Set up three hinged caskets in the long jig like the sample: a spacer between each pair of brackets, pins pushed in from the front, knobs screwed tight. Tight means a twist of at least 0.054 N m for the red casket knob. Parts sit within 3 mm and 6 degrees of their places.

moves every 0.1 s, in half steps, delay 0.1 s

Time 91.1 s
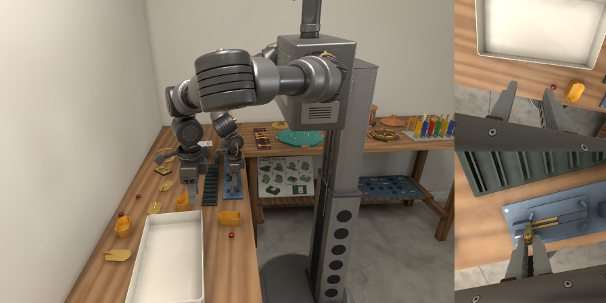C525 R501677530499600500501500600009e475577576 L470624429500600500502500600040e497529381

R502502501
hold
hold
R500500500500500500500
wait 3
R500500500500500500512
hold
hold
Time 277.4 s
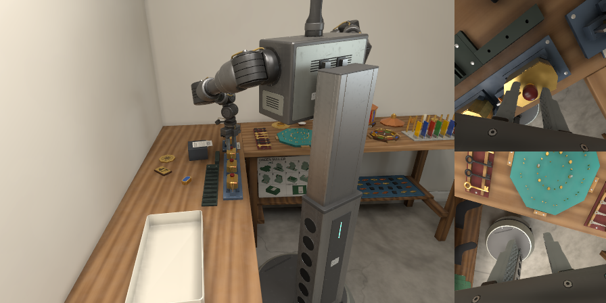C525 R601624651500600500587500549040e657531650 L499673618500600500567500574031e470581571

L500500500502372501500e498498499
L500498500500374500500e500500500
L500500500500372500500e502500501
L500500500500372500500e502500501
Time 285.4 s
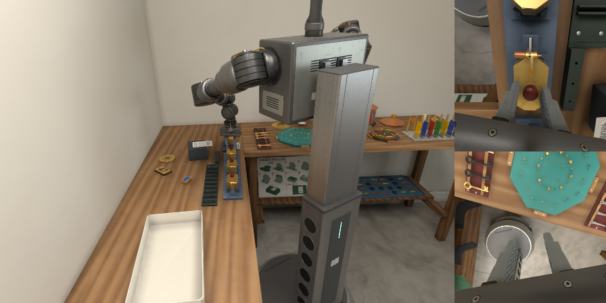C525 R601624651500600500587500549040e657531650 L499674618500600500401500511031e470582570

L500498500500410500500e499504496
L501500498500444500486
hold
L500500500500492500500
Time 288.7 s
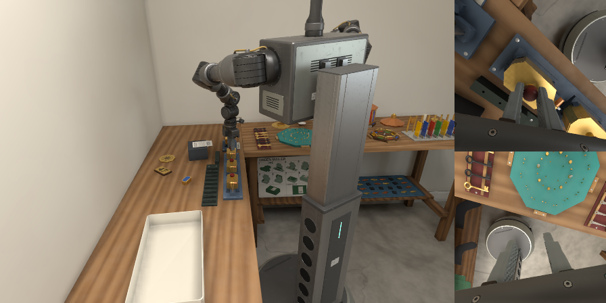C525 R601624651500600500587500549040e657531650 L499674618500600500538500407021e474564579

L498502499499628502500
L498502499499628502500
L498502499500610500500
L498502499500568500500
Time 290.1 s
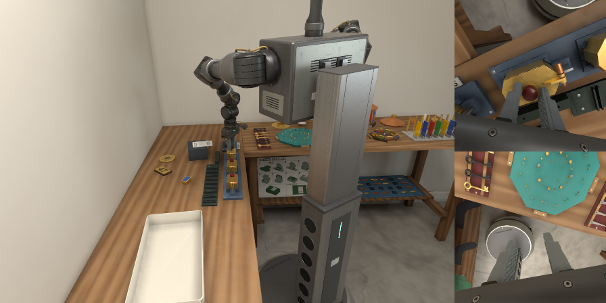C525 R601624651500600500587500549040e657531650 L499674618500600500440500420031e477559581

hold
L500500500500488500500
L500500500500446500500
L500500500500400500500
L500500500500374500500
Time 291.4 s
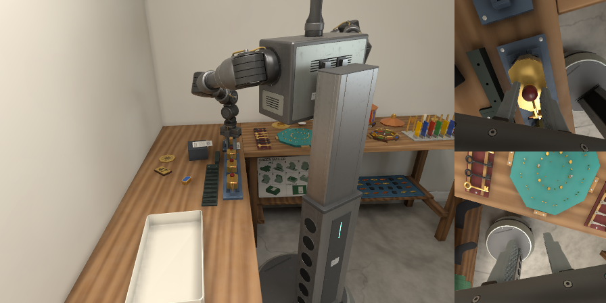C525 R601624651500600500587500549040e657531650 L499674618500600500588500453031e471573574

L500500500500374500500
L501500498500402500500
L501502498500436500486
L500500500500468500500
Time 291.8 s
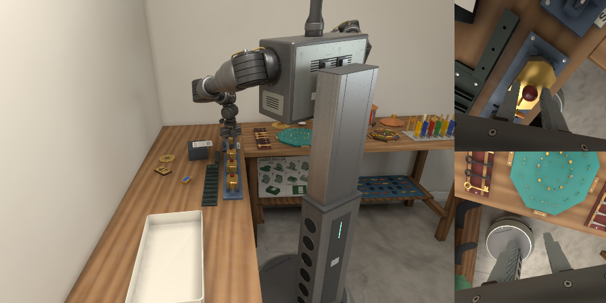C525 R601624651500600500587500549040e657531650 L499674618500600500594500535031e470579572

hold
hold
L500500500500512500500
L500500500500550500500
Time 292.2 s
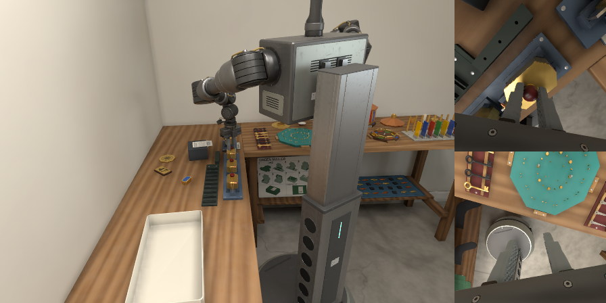C525 R601624651500600500587500549040e657531650 L499674618500600500585500553021e470580571

L500500500500592500500
L500500500500620500500
L500502500500626500500
L500502500500626500500
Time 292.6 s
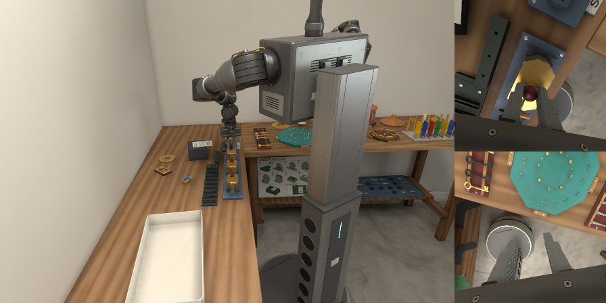C525 R601624651500600500587500549040e657531650 L499674618500600500600500508021e470577573

L500502500500626500500
L500502500500628500500e510462519
L500502500500628500500
L500502500500626500500
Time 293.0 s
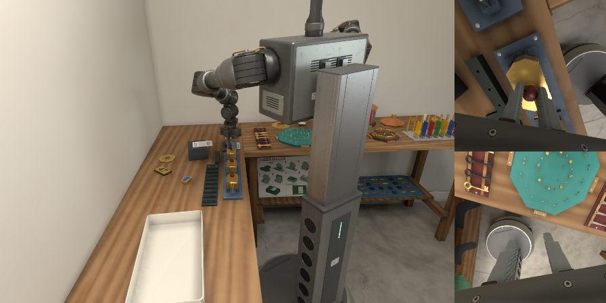C525 R601623651500600500587500549040e657531650 L499674618500600500574500433021e471571575

L500502500499626502500
L498502499499626502500
L500502500499618502500
L500500500500576500500
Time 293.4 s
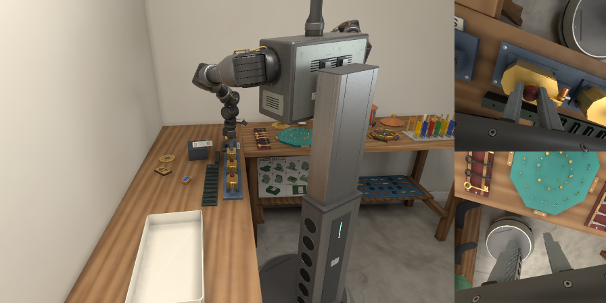C525 R601624651500600500587500549040e657531650 L499674618500600500512500401021e474564579

L500500500
hold
L498500499500502500500
hold
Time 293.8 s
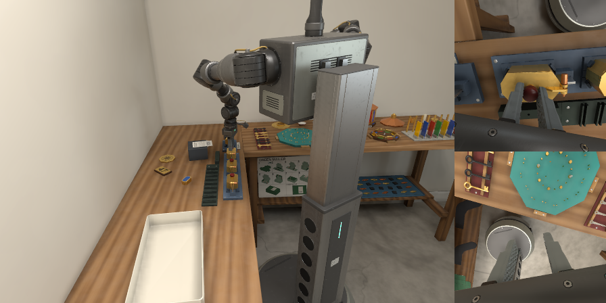C525 R601624651500600500587500549040e657531650 L499674618500600500469500405021e475562580

hold
L500500500500500500510
hold
hold
hold
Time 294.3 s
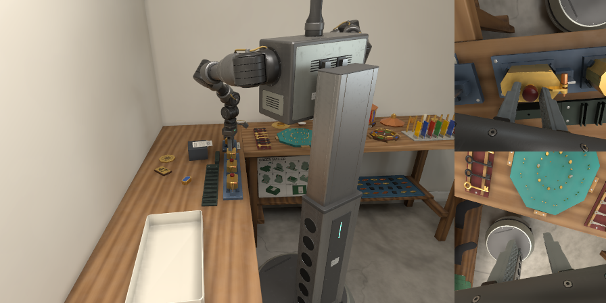C525 R601624651500600500587500549040e657531650 L499674618500600500469500405031e475562580

hold
L500492500
L500480500
L500464500500498500500
L504456499500496500500
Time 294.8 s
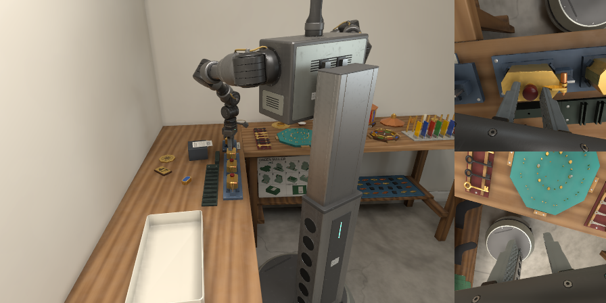C525 R601624651500600500587500549040e657531650 L499673618500600500468500405031e475561580

L516438500500486500500
L529420499500474500529
L539402500500462500500
L544396499500458500500
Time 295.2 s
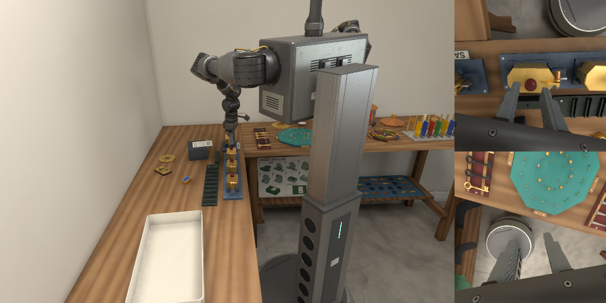C525 R601624651500600500587500549040e657531650 L501664618500600501474500404031e473553580

L537412499498464499500
L525440498498478499500
L513472499498488499500
L504490499500496500500
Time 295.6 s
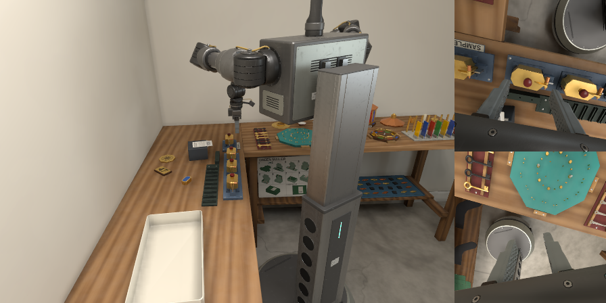C525 R601624651500600500587500549040e657531650 L509646618500600500499500400060e473543581

hold
hold
hold
hold
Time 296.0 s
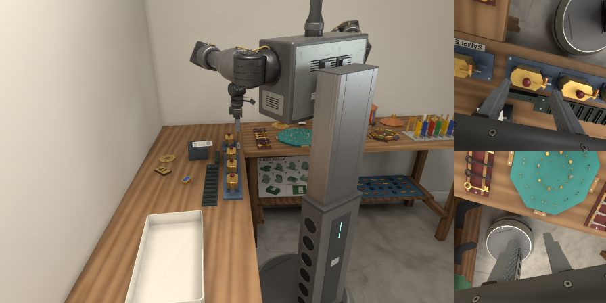C525 R601624651500600500587500549040e657531650 L509644618500600500501500400060e473542581

hold
hold
hold
hold
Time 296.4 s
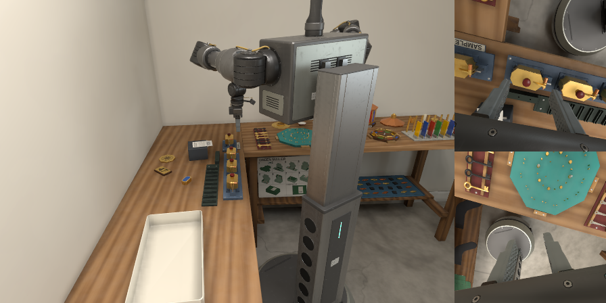C525 R601624651500600500587500549040e657531650 L509644618500600500501500400060e473542581

hold
hold
hold
hold
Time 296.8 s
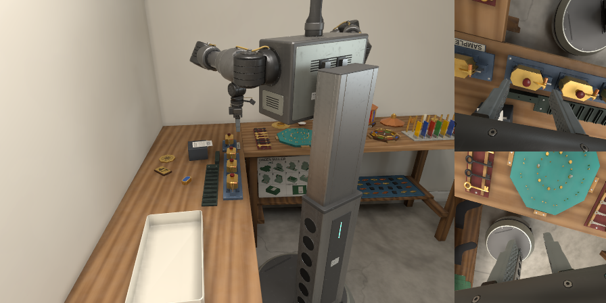C525 R601624651500600500587500549040e657531650 L509644618500600500500500400060e473542581

done
